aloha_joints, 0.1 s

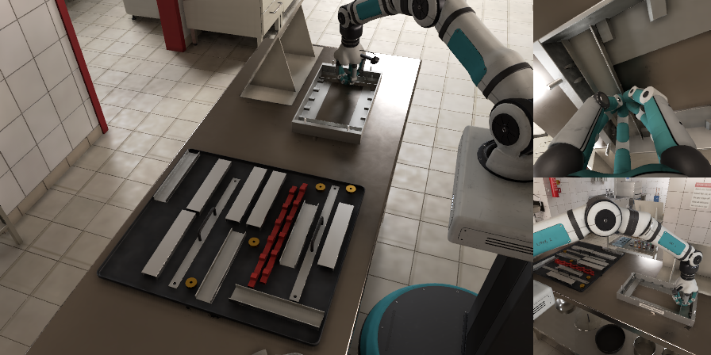R joints 47 63 58 -6 55 -59, 538 -537 24, -2 -11 -99, 96 26 -4, 1, tips 0 -5 145, 13 -3 145, 10 10 145, -3 7 146, -10 -2 148. Torso joints 742. Base. Camera 274 905 933, 28 -67 -69, -94 -35 -4
[0.813, 1.105, 1.013, -0.108, 0.954, -1.024, 0.01, 0.000, -0.005, 0.145, 0.013, -0.003, 0.145, 0.010, 0.010, 0.145, -0.003, 0.007, 0.146, -0.010, -0.002, 0.148, 0.742, 0.000, 0.000, 0.000]

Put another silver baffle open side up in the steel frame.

[0.813, 1.104, 1.014, -0.108, 0.953, -1.024, 0.00, 0.000, -0.003, 0.142, 0.005, -0.002, 0.140, 0.004, 0.004, 0.140, 0.001, -0.001, 0.139, 0.001, 0.000, 0.140, 0.742, 0.000, 0.000, 0.000]
